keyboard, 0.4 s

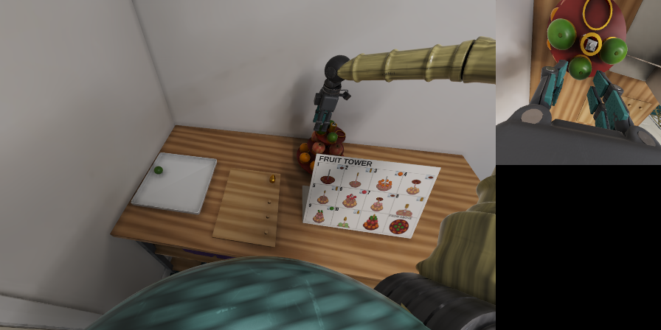R 308 565 713, 0 100 0, -16 0 -99, 46. Base. Head -13 50. Camera 822, 0 76 65, 100 0 0

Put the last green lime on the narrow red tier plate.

> a70 r4 s6 q1
